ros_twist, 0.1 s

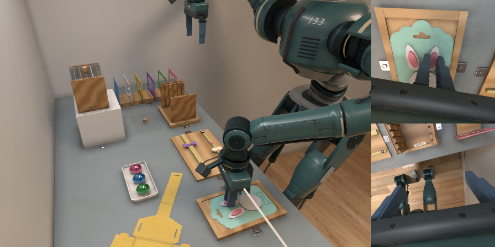R 388 -245 304, 0 0 -100, 0 -100 0, 110. L 520 300 26, 1 0 -100, -18 -98 0, 12. Base. Camera 803 724 575, -30 -79 -53, -93 36 -1

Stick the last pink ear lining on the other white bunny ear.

right_twist: {linear: {x: 0.000, y: 0.000, z: 0.000}, angular: {x: 0.00, y: 0.00, z: 0.00}}
right_gripper: {position: 0.110}
left_twist: {linear: {x: 0.000, y: 0.000, z: 0.000}, angular: {x: -0.01, y: -0.02, z: 0.08}}
left_gripper: {position: 0.022}
cmd_vel: {linear: {x: 0.000, y: 0.000}, angular: {z: 0.00}}
